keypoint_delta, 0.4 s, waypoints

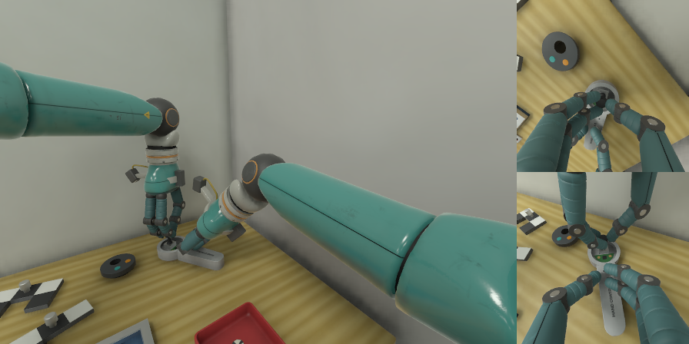R -136 266 386, -63 70 33, 45 -1 89, 3, tips 0 -11 145, 12 9 146, -12 10 146. L -192 256 422, -1 100 -6, 21 6 97, 4, tips 0 12 145, 12 -11 146, -12 -7 146. Base. Camera 1091, 0 29 96, 100 0 0

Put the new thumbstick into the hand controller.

R502511501498502490503502501t500500500i500499500m500511504 L501513499495500497497500505t500493497i500506498m500502499 B500500500
